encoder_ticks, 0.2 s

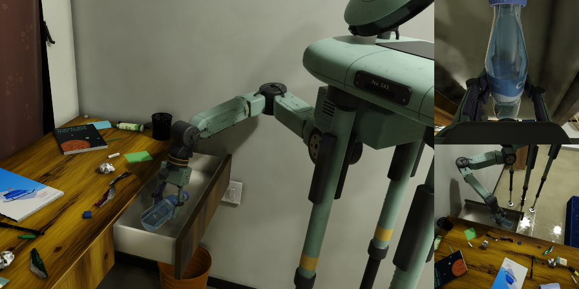R joints 15 92 -99 118 -88 63 -22, 502 368 707, -14 29 -95, -83 -55 -5, 60. Torso joints 572. Camera -460 786 1432, 77 -47 -43, -49 -87 7
2213,3096,921,3390,1045,2762,1798,60,572

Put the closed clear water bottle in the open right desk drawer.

2194,3100,906,3355,1070,2797,1715,51,572
